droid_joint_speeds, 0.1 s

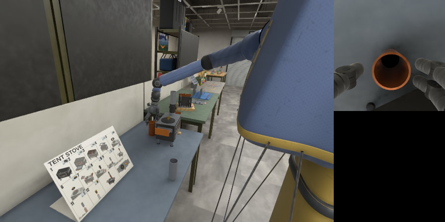R joints 72 49 -98 76 -58 -13 -134, 851 -487 132, 16 -5 -99, -36 -93 -1, 80, tips 0 -52 176, 15 50 178, -15 51 178. Torso joints 898. Base. Camera 182 664 721, 39 -85 -34, -90 -43 5

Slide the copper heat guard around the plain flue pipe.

[-0.05, -0.03, -0.01, -0.07, 0.07, 0.00, -0.03, 0.47, 0.000, 0.000, 0.000, 0.000, 0.000, 0.000, 0.000, 0.000, 0.000, 0.000, 0.000, 0.000, 0.00]
